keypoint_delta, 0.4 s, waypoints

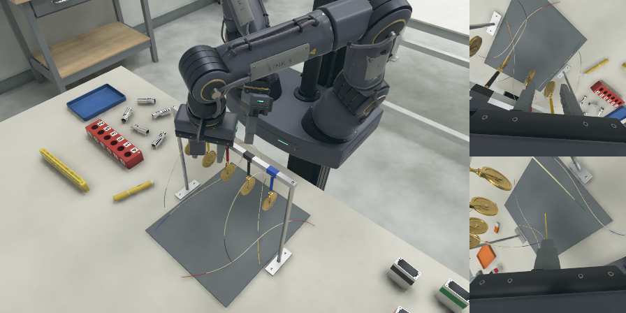R 35 615 658, -13 86 -50, -19 48 86, 0. L -58 518 509, -5 98 18, -98 -8 18, 42. Base. Camera 1654, 0 72 70, 100 0 0

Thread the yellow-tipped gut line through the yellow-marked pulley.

R461474488509488482489483472 L500500500 B500500500
